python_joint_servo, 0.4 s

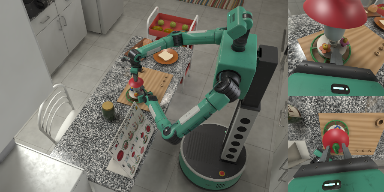R joints 70 8 -71 68 -115 97 51, 677 2 213, 1 0 -100, 6 -100 0, 39. L joints 45 32 -77 90 -147 23 22, 638 22 62, 54 -63 -55, -76 -66 0, 0. Torso joints 712. Base. Camera 212 1365 1647, 19 -63 -75, -96 -27 -1
right.servo_j([1.229, 0.146, -1.234, 1.193, -2.003, 1.693, 0.896])
right.gripper.move(0.039)
left.servo_j([0.782, 0.566, -1.348, 1.577, -2.560, 0.396, 0.390])
left.gripper.move(0.000)
torso.move(0.712)
base.move(0.000, 0.000, 0.000)

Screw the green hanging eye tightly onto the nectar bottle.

right.servo_j([1.284, 0.159, -1.330, 1.184, -1.914, 1.636, -0.051])
left.servo_j([0.787, 0.557, -1.369, 1.554, -2.543, 0.408, 0.384])
torso.move(0.711)
